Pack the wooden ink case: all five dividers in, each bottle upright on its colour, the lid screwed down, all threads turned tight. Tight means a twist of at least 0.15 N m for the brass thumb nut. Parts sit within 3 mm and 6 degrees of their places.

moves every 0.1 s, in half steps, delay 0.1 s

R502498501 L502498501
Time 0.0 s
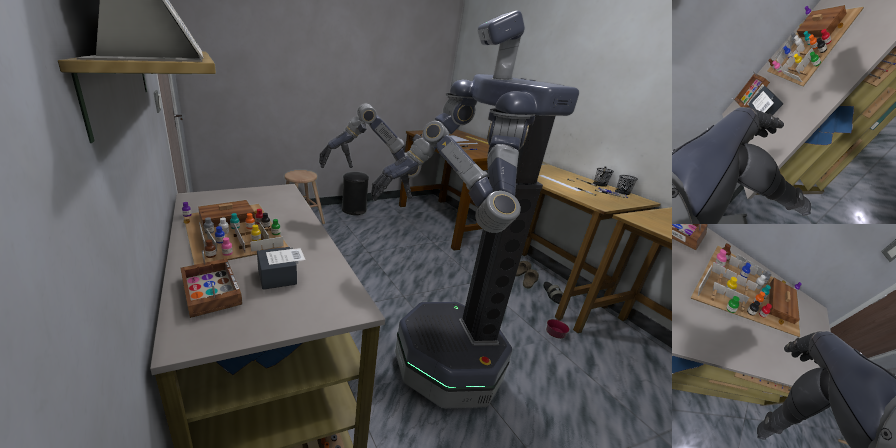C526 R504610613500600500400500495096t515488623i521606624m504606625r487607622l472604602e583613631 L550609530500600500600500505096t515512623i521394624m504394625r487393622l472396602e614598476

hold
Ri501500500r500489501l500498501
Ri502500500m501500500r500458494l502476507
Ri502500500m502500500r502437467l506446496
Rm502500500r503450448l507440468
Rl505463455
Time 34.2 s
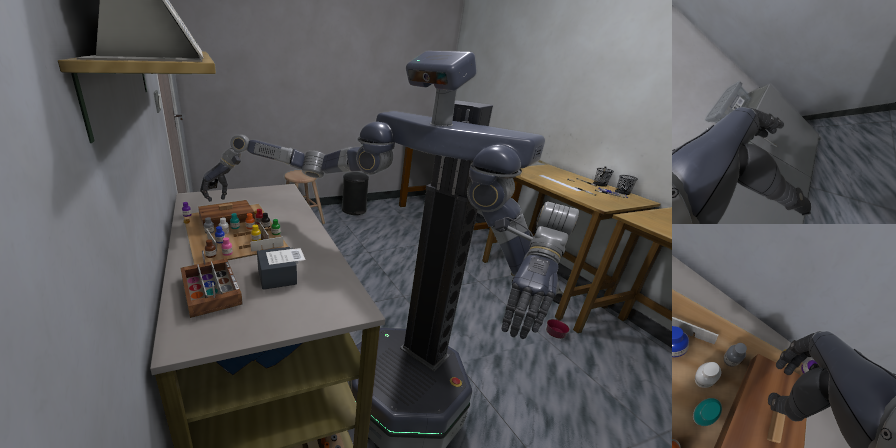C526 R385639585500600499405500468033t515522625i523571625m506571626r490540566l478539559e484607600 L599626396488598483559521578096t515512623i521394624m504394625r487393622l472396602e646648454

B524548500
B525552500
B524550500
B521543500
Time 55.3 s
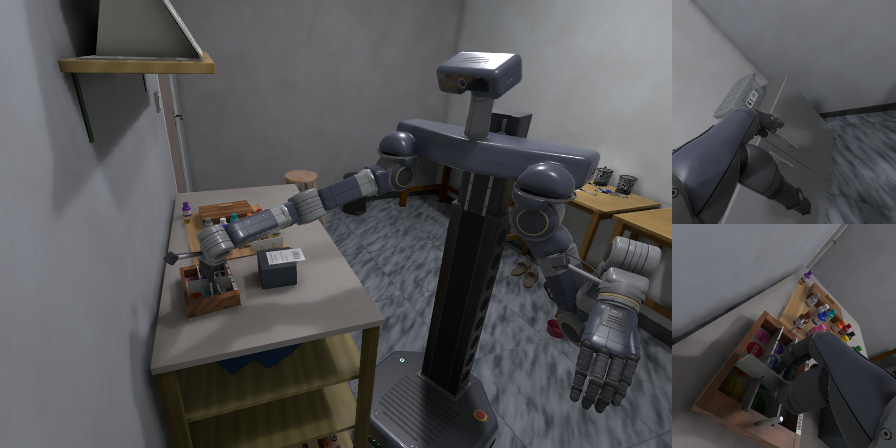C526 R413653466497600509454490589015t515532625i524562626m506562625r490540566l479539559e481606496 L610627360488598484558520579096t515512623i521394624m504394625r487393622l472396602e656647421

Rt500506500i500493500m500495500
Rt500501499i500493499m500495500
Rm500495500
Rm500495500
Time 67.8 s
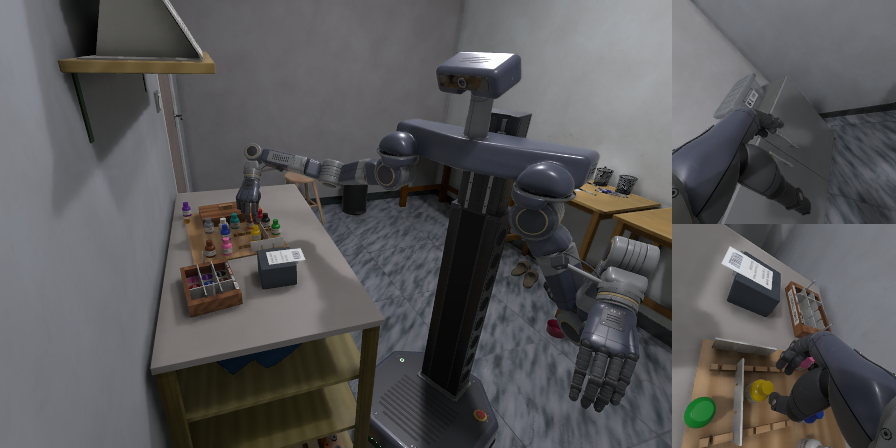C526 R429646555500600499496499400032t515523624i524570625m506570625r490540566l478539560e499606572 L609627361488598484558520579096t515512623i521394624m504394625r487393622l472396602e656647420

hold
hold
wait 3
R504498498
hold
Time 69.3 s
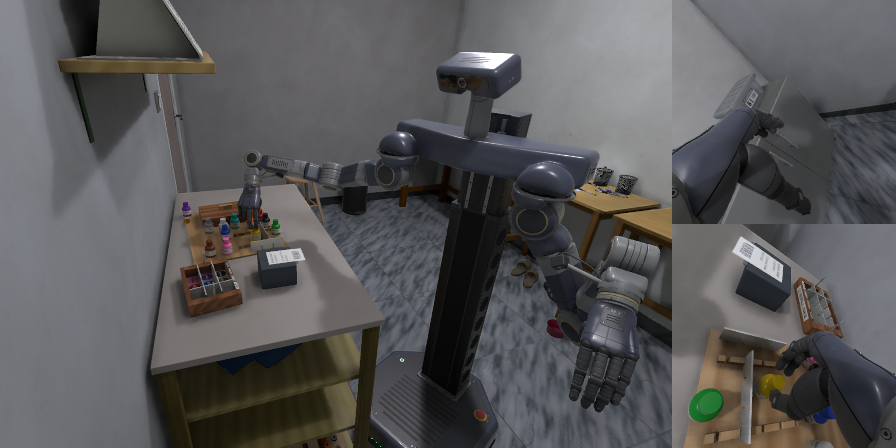C526 R429653555500600500497500400026t515527624i524567625m506567625r490540566l479539559e500610572 L609627361488598484559520579096t515512623i521394624m504394625r487393622l472396602e656647420

R503506500t500503500i500496500m500495500
Rt500503500i500496500m500495500
Rt500504500i500496500m500495500
R502498501i500496500m500495500
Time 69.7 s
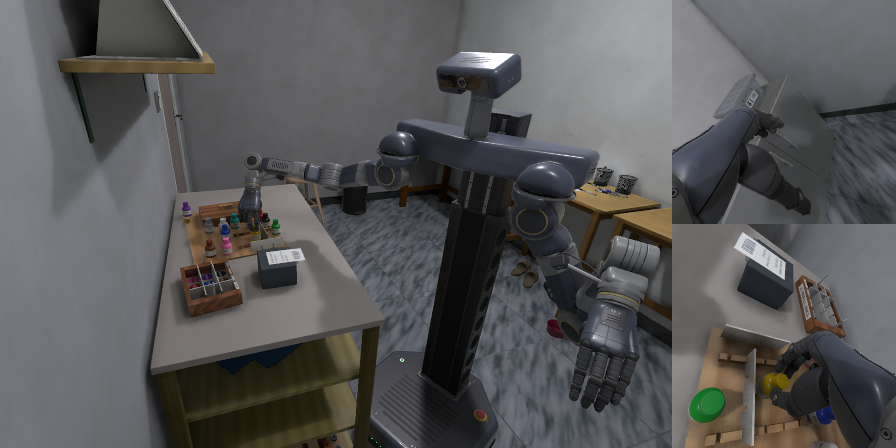C526 R429654555500600500497500400017t515530624i524563625m506562626r490540566l479539560e500609572 L609627361488598484558520579096t515512623i521394624m504394625r487393622l472396602e656647420

Rt500499500i500496500m500500499
Ri500496500m500501499
Ri500495500
Rt500503500i499500500m500499500
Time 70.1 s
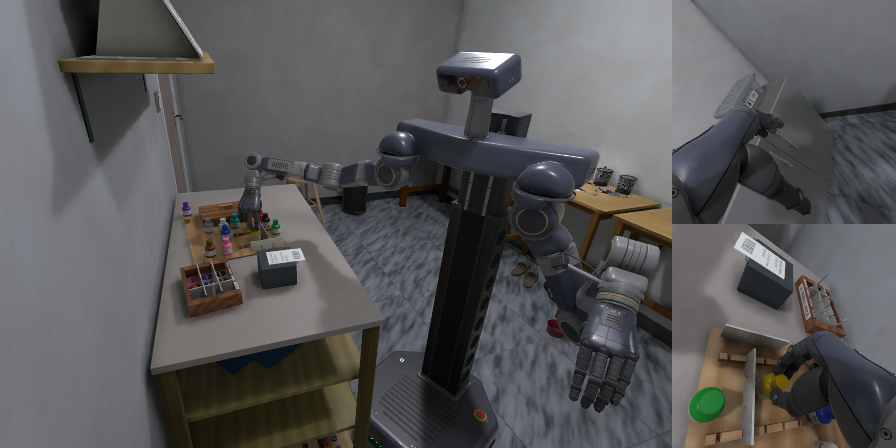C526 R429654555500600500497500400017t515528624i524558626m506562625r490540566l479539560e500609572 L609627361488598484559520579096t515512623i521394624m504394625r487393622l472396602e656647420

Rt501509498i499499499m500497499r500500498l500500499
R503496500t501512497i499498498m500495498r500500497l500500497
R501494498i499495498r500500497
R495494496t501511497i499494498m500494498r500500497l501500497
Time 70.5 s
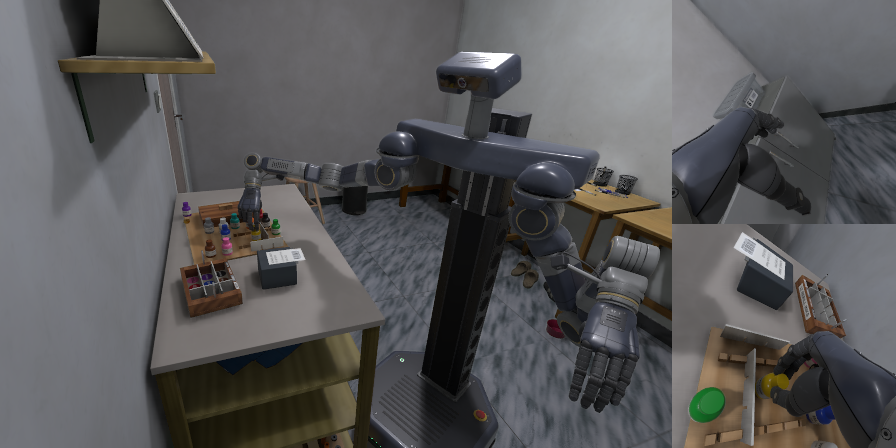C526 R429653555500600500497500400014t515531624i523559625m506561625r490540563l479539557e500609572 L609627361488598484559520579096t515512623i521394624m504394625r487393622l472396602e656647420

R490494494t501512497i499493498m500493498r500500497
R487496491r500500497l501501498
R487498491t501513496r500500497l500500498
R488498492l500500498
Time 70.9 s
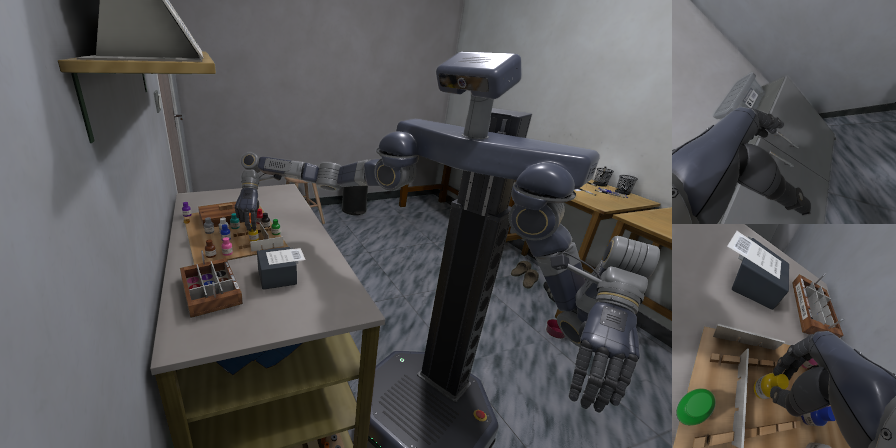C526 R426653553500600500497500400013t515531624i523559625m506561625r490540560l479540555e497608570 L609627361488598484559520579096t515512623i521394624m504394625r487393622l472396602e656647420

R488496492r500501497l500500498
R494498495
R498500499
R502502501m499494497r500501498l500501499
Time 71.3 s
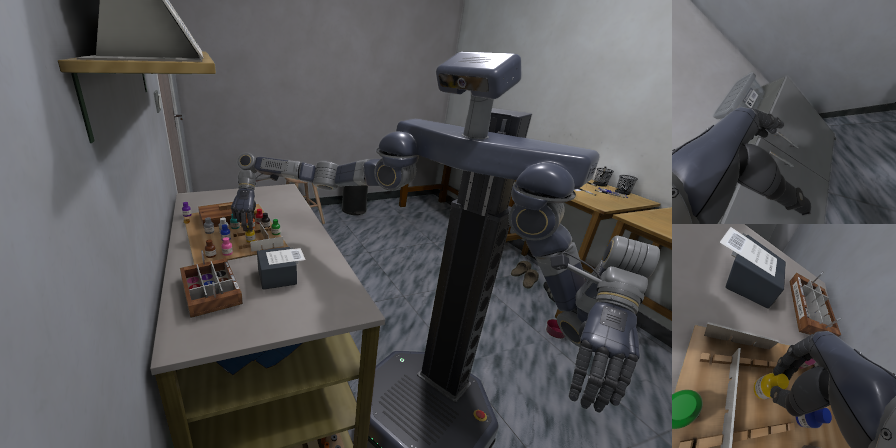C526 R424653552500600500497500400013t515531624i524559625m506561625r490541558l479540553e495607568 L609627361488598484558520579096t515512623i521394624m504394625r487393622l472396602e656647420

R503504500
hold
Rr499502499l500501499
hold
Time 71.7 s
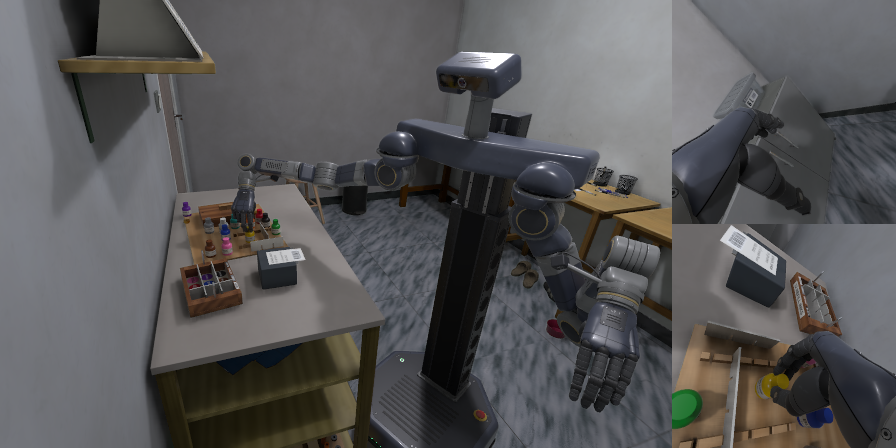C526 R424654552500600500497500400013t515531624i524559625m506560625r490543556l478542551e495607568 L609627361488598484558520579096t515512623i521394624m504394625r487393622l472396602e656647420

hold
R502498501t500506498i500497499m500497499
R502496501t500499500i500499500m500499500r501499500
Rt500499500i500502500m500502500
Rt500498500i500503500m500503500r500499500
R503498500t500498500i500504500m500504500
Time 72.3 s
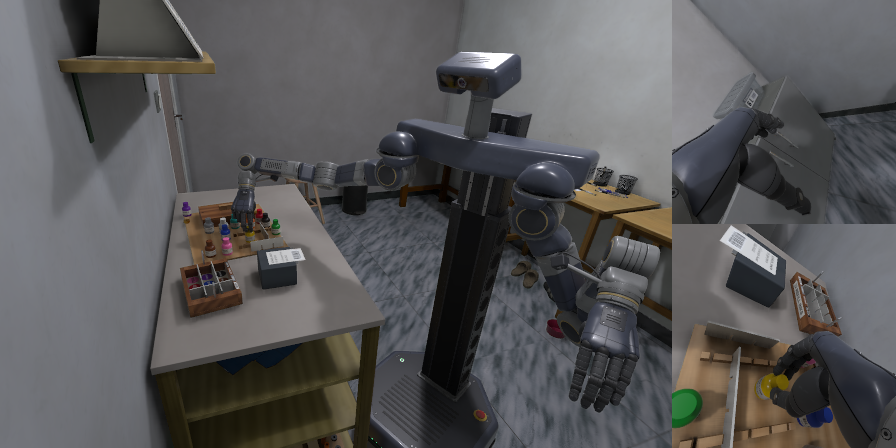C526 R424653552500600500497500400017t515529624i524560625m506562625r491542556l478542551e495607568 L609627361488598484558520579096t515512623i521394624m504394625r487393622l472396602e656647420

Rm500502500
R503496500t500499500i500504500m500502500r500498502l501498502
R503480500r500499506l501497504
R507462498500498500500r500499505l500499504
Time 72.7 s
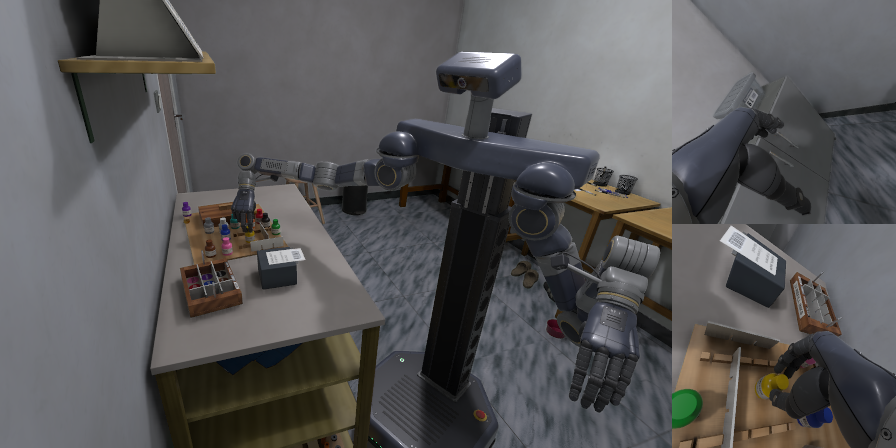C526 R424653552500600500497500400022t515527624i524564625m506565625r490541557l478540552e495606568 L609627361488598484558520579096t515512623i521394624m504394625r487393622l472396602e656647420

R519458487498488499500l500499503
R534466476496476499500t500504500i500497500m501497500r500500506l500500505
R546480466494466498500i500499500m501498500r500500505e506502505
R552494458494462495500t500503500i500498500m500498500e506510502
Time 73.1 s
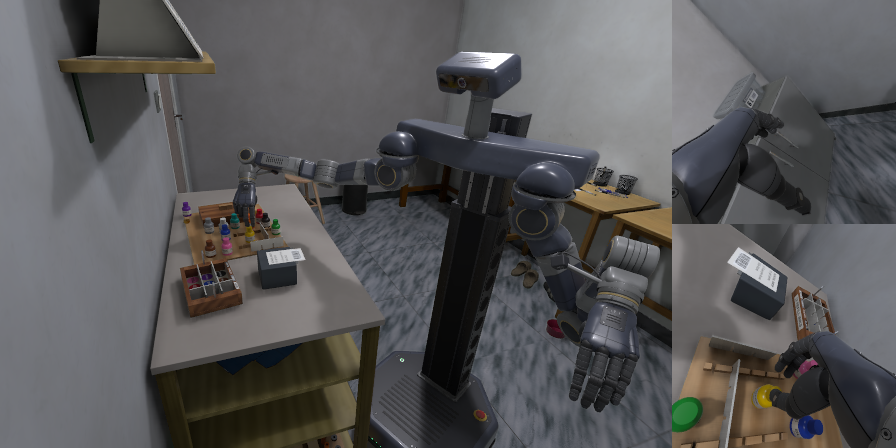C526 R429645548501600498509498400020t515529624i524564625m506564625r490540564l478539558e496606570 L609627361488598484558520579096t515512623i521394624m504394625r487393622l472396602e656647421

R551504460495464493500t500505499i499498500m500498500e504514498
R547508464494466495500t501512497i499494499m500494498r500500497l501500498
R535514475495474496500t500502500i500499500m500499500r499500500l501500500
R522518484497486497500t500496501r500500501e503508500
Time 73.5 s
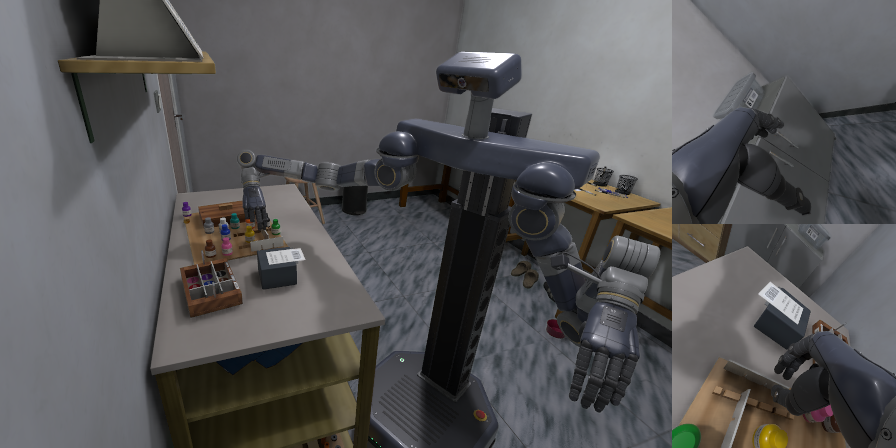C526 R439646540505600495535493407007t516538623i523560625m506560624r490540565l479539558e497609569 L609627361488598484559520579096t515512623i521394624m504394625r487393622l472396602e656647420

R511512494498494499500t499493502m500503501
hold
R503498500
hold
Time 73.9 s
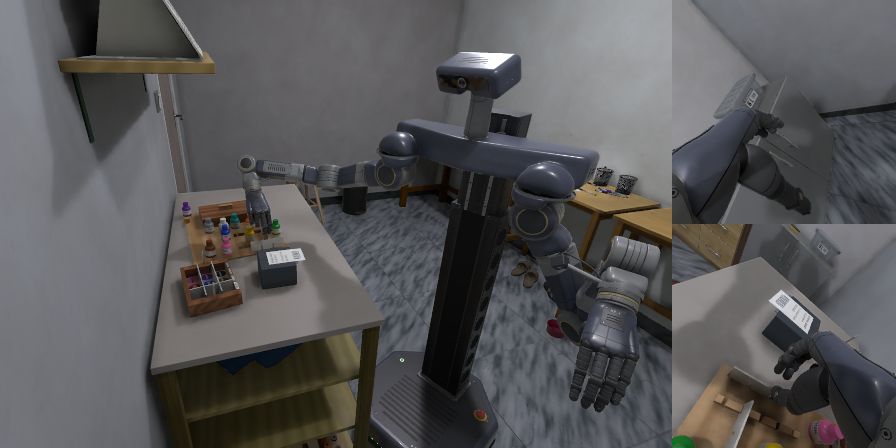C526 R441649539507600494539492408016t515531625i524562625m506562625r490540566l479539559e498610569 L609627361488598484558520579096t515512623i521394624m504394625r487393622l472396602e656647420

R503500500
R503510500503500500500
R504522498
R503528497
R503528500t500502500
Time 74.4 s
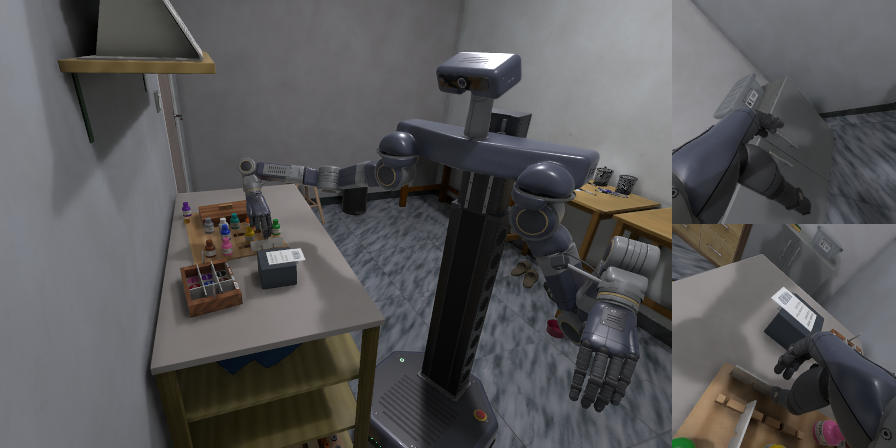C526 R441653538507600496539493408016t515531625i524562625m506562625r490540566l479539559e498612569 L609627361488598484558520579096t515512623i521394624m504394625r487393622l472396602e656647420

R503526500t501507498i500498499m500498499r500500499
R503524500t500504500i500498500m500497500r499500500
R503518500t500504500i500497500m500496500r499500500
R502512501i500497501m500496501r500500501
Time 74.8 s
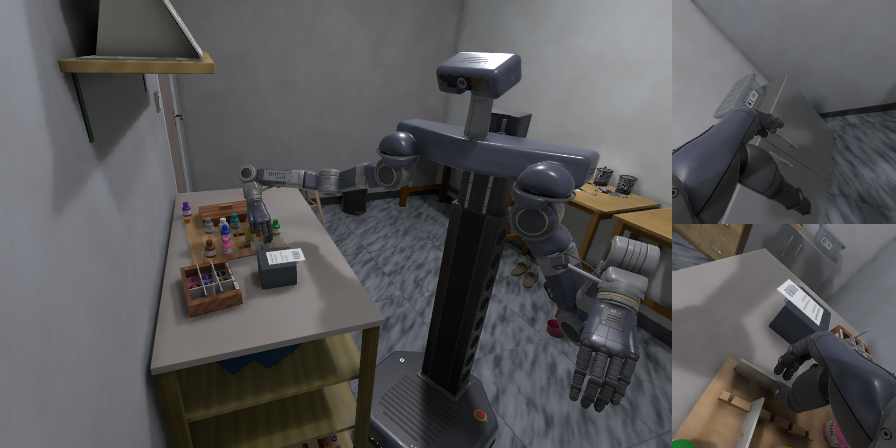C526 R442658538507600496539493408009t515536624i524560625m506560625r490540566l479539559e499614568 L609627361488598484558520579096t515512623i521394624m504394625r487393622l472396602e656647420

R500506500t500504500i500496500m500496500
Rt500504500i500496500m500495500
Rt500504500i500495500m500495500
Ri500495500m500495500
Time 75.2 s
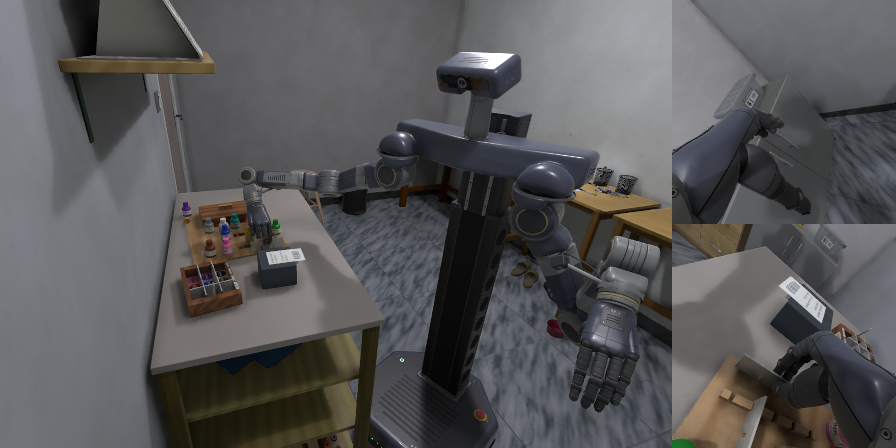C526 R441659538507600496539493408001t515539625i524555626m506555626r490540567l479539559e498614568 L609627361488598484558520579096t515512623i521394624m504394625r487393622l472396602e656647420

Rt500502500i500497500m500499500
Rt502518493i498493497m499493496r500500498l500500499
R502496501t504534483i496487493m498486491r500500497l500500497
R503482500t506542474i495481489m498481487r500500497
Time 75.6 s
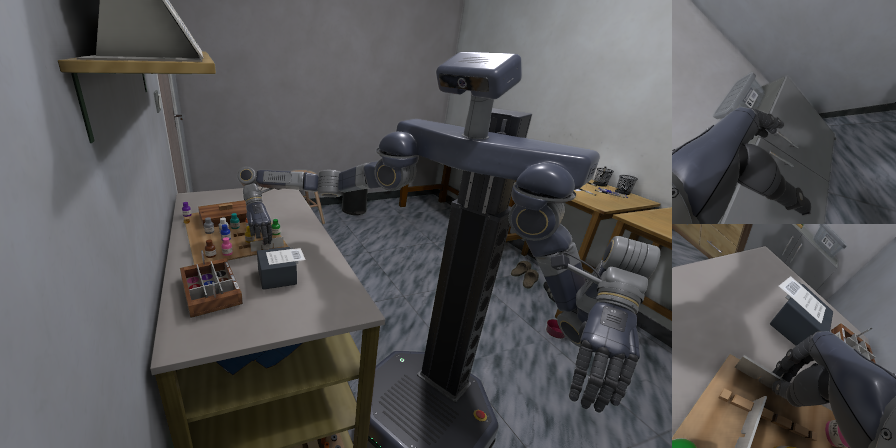C526 R441659538507600496539493408000t516541624i523554625m508553625r490540565l479539558e498614568 L609627361488598484558520579096t515512623i521394624m504394625r487393622l472396602e656647420

R501462498500502500500t506539476m497481488r500500497l501500497
R498450493500514500500t505540476i496480490m495480488r500500497e505484512
R494448482500526500500t505539476r500500497l501501498e511490515
R490454475500538500500r500500497l500500498e517502514
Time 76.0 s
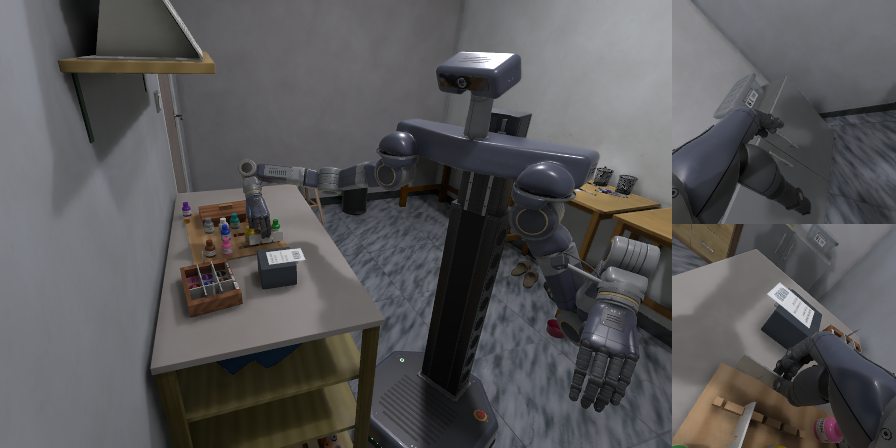C526 R440649535506600495526494404000t516542624i523554625m507553625r490540561l479540555e499612570 L609627361488598484558520579096t515512623i521394624m504394625r487393622l472396602e656647421

R485458468500548500500e519508514
R482460463499554502500r500501497l500500498
R481462457499558502500
R481466457500562500500
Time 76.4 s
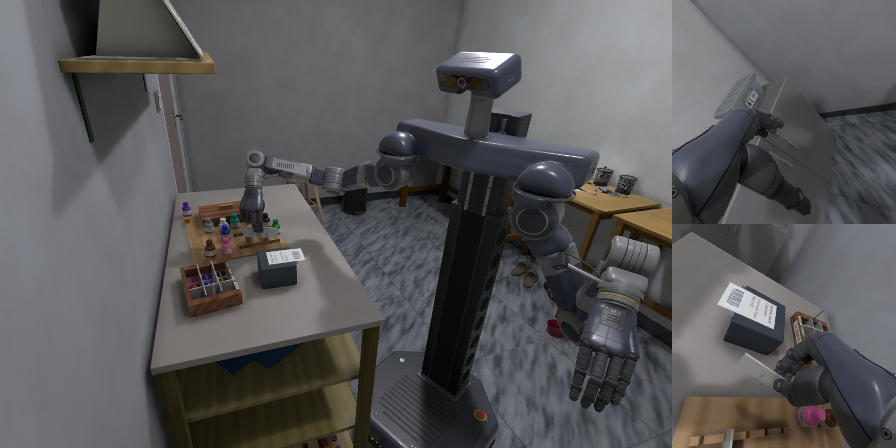C526 R436641528504600493491494401000t516542624i523554625m507553625r490541558l479540553e504614573 L609627361488598484558520579096t515512623i521394624m504394625r487393622l472396602e656647420

R481468457500562500500r500501498l500501499e521512510
R481476457499562502500e519510509
R480484459499562502500e515510505
R481490457499562502500r499502499l500501499e507508501
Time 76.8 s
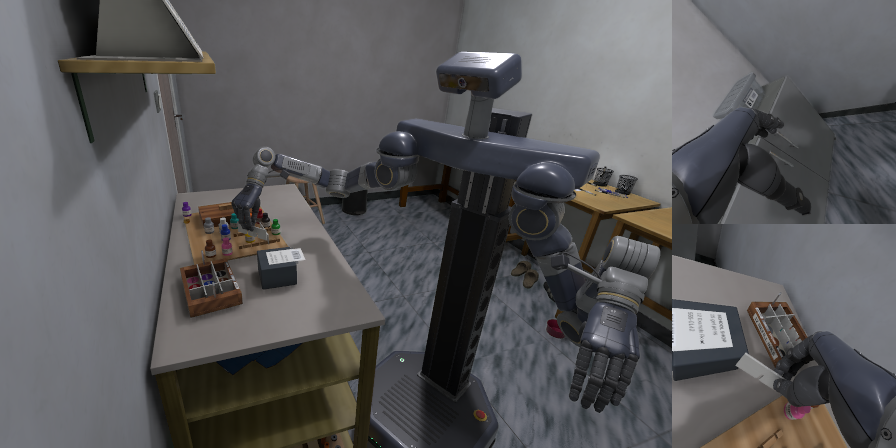C526 R431636519500600493447494415000t516542624i523554625m507553625r490541556l478541552e507617574 L609627361488598484559520579096t515512623i521394624m504394625r487393622l472396602e656647421

R481494457500562500500
R481498457498562499500
R480500456499562502500
R480502456499562502500
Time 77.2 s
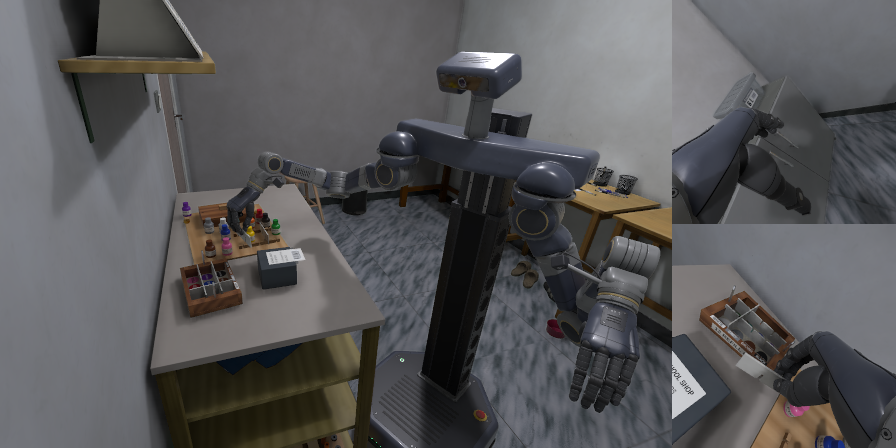C526 R426636508496600494412493453000t516542624i523554625m507553625r490543556l478542551e505617572 L609627361488598484558520579096t515512623i521394624m504394625r487393622l472396602e656647420

R481502457499564502500
R481504457500564500500e452488461
R479506458500562500500e445486450
R479506458500562500500e443488437
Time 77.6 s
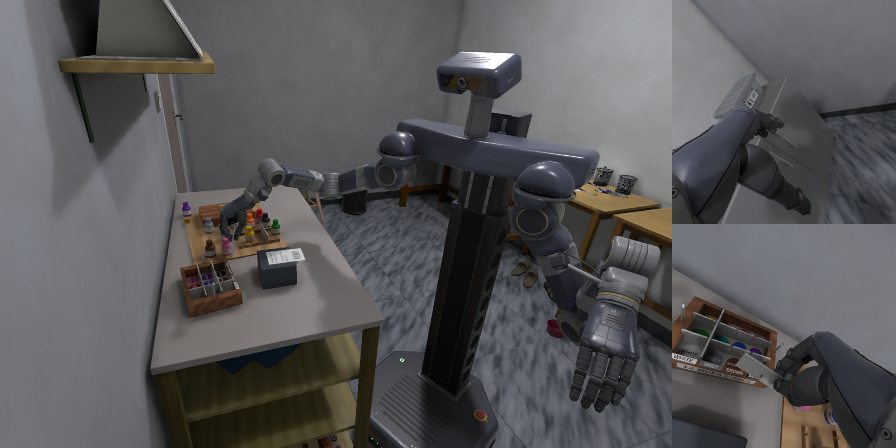C526 R422637500494600496401493492000t516542624i523554625m507553625r490543556l478542551e495615563 L609627361488598484558520579096t515512623i521394624m504394625r487393622l472396602e656647420

R479508458500564500500e442486429
R479508458500564503500
R479508458500562503500
R480508456500562500500
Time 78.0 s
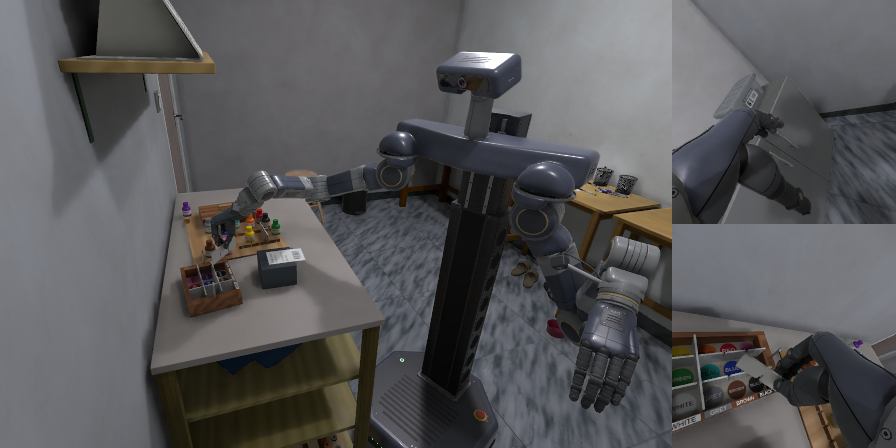C526 R417639490492600499408493539000t516542624i523554625m507553625r490543556l478542551e484613546 L609627361488598484558520579096t515512623i521394624m504394625r487393622l472396602e656647421

R481508457500562500500
R480510459500560500500e468474396
R480510462499556502500
R483510464500550503500
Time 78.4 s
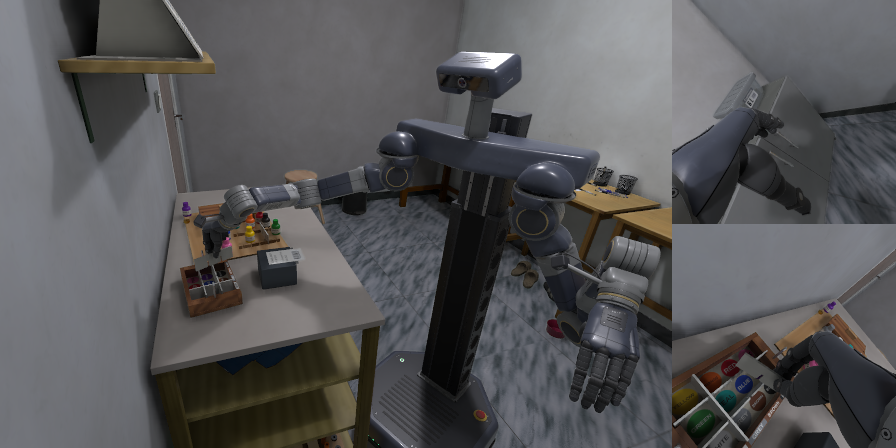C526 R412642481492600503434493575000t516542624i523554625m507553625r490543556l478542551e477608523 L609627361488598484558520579096t515512623i521394624m504394625r487393622l472396602e656647421

R487510470500544500500
R490514481500532500500
R494518489500520500500
R497512497
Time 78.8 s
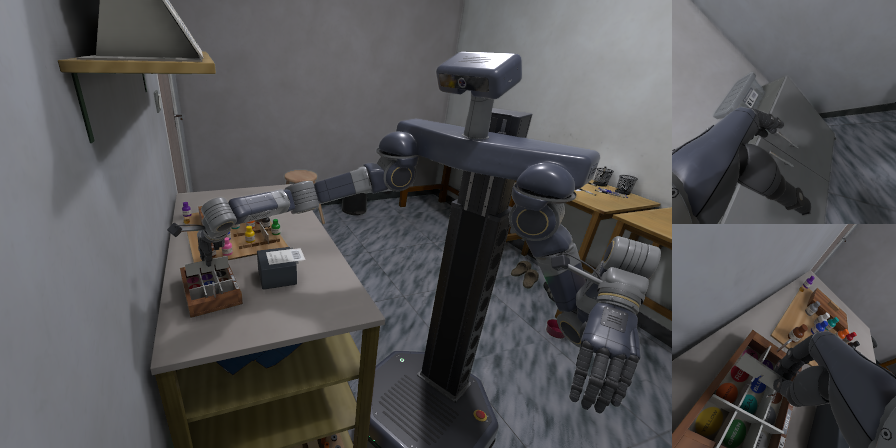C526 R410645475494600505456493589000t516542624i523554625m507553625r490543556l478542551e477605508 L610627361488598484558520579096t515512623i521394624m504394625r487393622l472396602e656648421

R502504501500502500500
hold
hold
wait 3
R500498503
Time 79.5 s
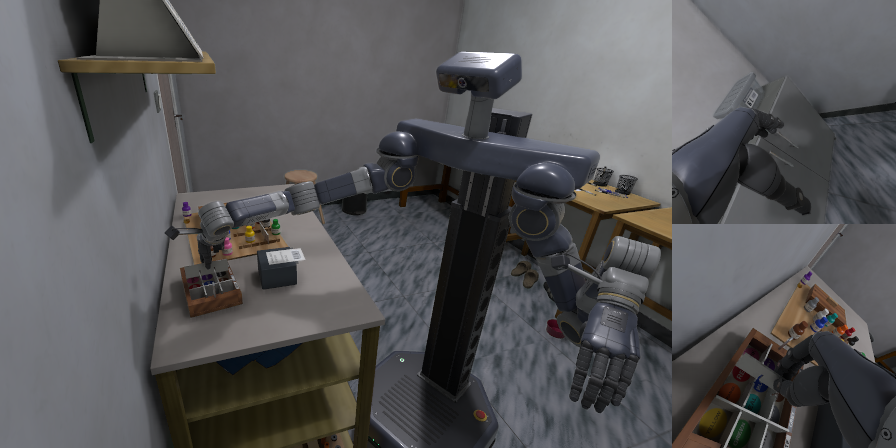C526 R410646476494600505456493589000t516542624i523554625m507553625r490543556l478542551e477605507 L610627361488598484558520579096t515512623i521394624m504394625r487393622l472396602e656647421

hold
hold
hold
R502502501502498501500
R504506501503494503500
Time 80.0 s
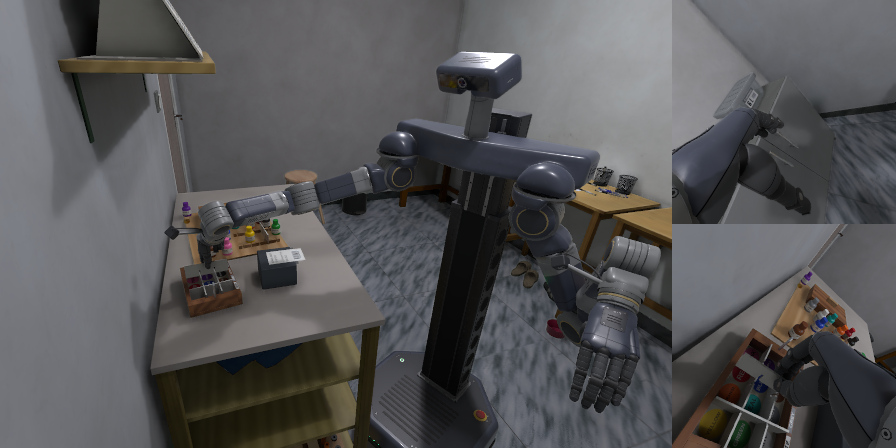C526 R409646476493600505455492589000t516542624i523554625m507553625r490543556l478542551e477605507 L610627361488598484558520579096t515512623i521394624m504394625r487393622l472396602e656647421

R506510500505492504500
R504510501503494503500
R504510501
R502510501
